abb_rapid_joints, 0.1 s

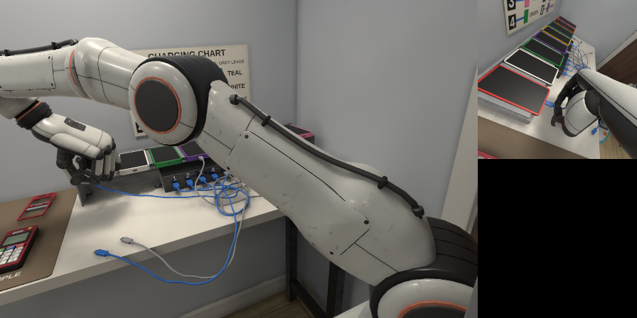R joints -44 49 42 -78 136 85, 621 380 74, 16 10 -98, -5 -99 -11, 0, tips 23 58 154, 27 75 157, 9 62 93, -15 61 82, -31 57 75. Torso joints 310. Base. Camera -71 268 343, 87 -34 -36, -39 -92 -7
MoveAbsJ [-43.9,48.6,41.6,-78.4,136.0,84.9], vmax, fine, tool0;
g_MoveTo 0.0;
Set_thumb [22.7,57.6,154.3];
Set_index [26.6,75.3,156.8];
Set_middle [9.5,61.6,92.6];
Set_ring [-14.6,60.5,82.3];
Set_little [-30.6,57.0,74.7];
Set_torso [310.0];
Set_base [0.0,0.0,0.0];

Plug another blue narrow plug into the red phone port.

MoveAbsJ [-44.0,48.5,41.0,-79.3,137.1,83.8], vmax, fine, tool0;
g_MoveTo 3.2;
Set_thumb [24.4,48.0,154.6];
Set_index [25.0,85.4,156.2];
Set_middle [8.9,61.6,100.1];
Set_ring [-14.6,57.8,92.0];
Set_little [-30.0,55.9,83.6];
Set_base [0.2,0.0,0.0];
